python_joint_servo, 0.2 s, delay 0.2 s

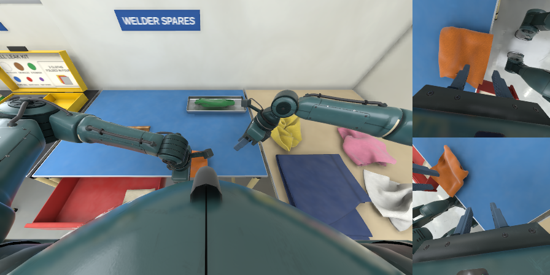R joints 76 53 -90 113 90 -61 -1, 413 -128 910, 2 41 -91, 85 -49 -21, 40. L joints 77 31 -106 126 57 -78 10, 325 70 851, 16 -4 -99, -99 1 -16, 51. Torso joints 415. Base. Head 0 52. Camera 105 0 1336, 62 0 -78, 0 -100 0
right.servo_j([1.331, 0.921, -1.578, 1.967, 1.576, -1.069, -0.014])
right.gripper.move(0.040)
left.servo_j([1.345, 0.538, -1.853, 2.195, 1.000, -1.358, 0.175])
left.gripper.move(0.051)
torso.move(0.415)
base.move(0.000, 0.000, 0.000)
head.move(0.000, 0.899)

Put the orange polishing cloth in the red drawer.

right.servo_j([1.321, 0.942, -1.573, 1.977, 1.591, -1.057, -0.070])
left.servo_j([1.383, 0.509, -1.839, 2.106, 1.171, -1.351, 0.097])
